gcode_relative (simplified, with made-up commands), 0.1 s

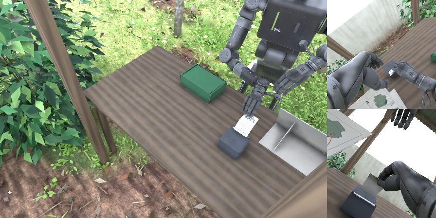R 546 61 971, 86 5 -51, 51 3 86, 0, tips 16 42 124, 20 54 125, 4 52 125, -13 51 121, -28 50 109. L 468 122 1143, 13 -21 -97, -89 41 -21, 51, tips 15 -14 124, 21 -80 125, 4 -80 125, -12 -81 122, -27 -83 109. Base. Camera 1387 126 1898, -51 -38 -77, -58 81 -1

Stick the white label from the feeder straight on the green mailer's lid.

T2 G91 G1 X0.0 Y0.0 Z0.0 A0.0 B0.0 C0.0 S52.0
